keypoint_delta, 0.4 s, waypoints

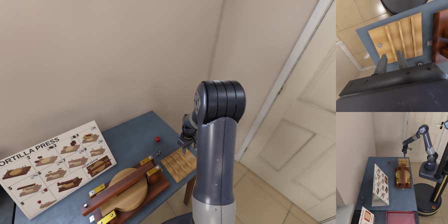R 108 651 475, -1 100 -1, -80 -1 -60, 30. Base. Camera 1566, 0 61 79, 100 0 0

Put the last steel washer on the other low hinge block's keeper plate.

R547556521501499501501500500 B500500500
